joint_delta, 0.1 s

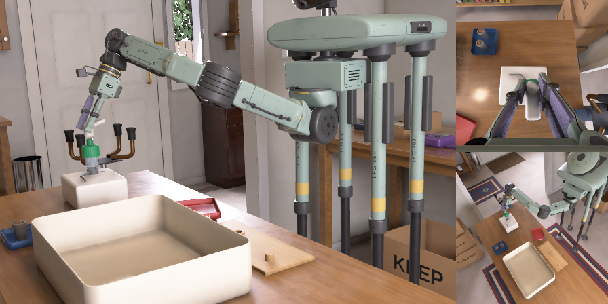R joints -1 112 76 83 96 96 -70, 715 -400 213, 46 -11 -88, -23 -97 1, 24. Torso joints 581. Base. Camera 1446 932 426, -67 -71 -20, -72 69 -5

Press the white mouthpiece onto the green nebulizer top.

R495491507515506491490492 B500500500
